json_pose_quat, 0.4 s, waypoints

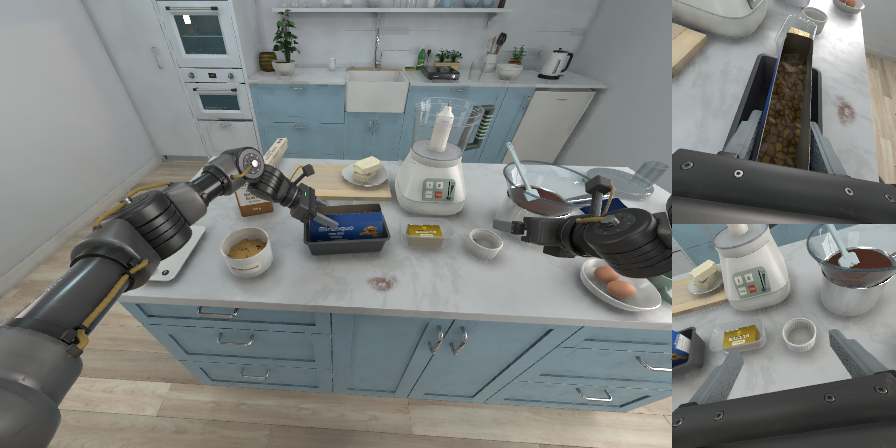R 574 -385 209, 82 0 -57, 0 -100 0, 105. L 698 47 108, 9 -80 -59, -99 -13 2, 53. Camera 135 5 578, 75 4 -66, 6 -100 0
{"right": {"position": [0.574, -0.385, 0.209], "rotation": [0.002, -0.887, 0.000, -0.462], "gripper": 0.105}, "left": {"position": [0.698, 0.047, 0.108], "rotation": [0.307, 0.674, -0.583, 0.334], "gripper": 0.053}}

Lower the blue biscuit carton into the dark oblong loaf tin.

{"right": {"position": [0.573, -0.385, 0.208], "rotation": [0.001, -0.890, 0.000, -0.456]}, "left": {"position": [0.697, 0.047, 0.092], "gripper": 0.044}}
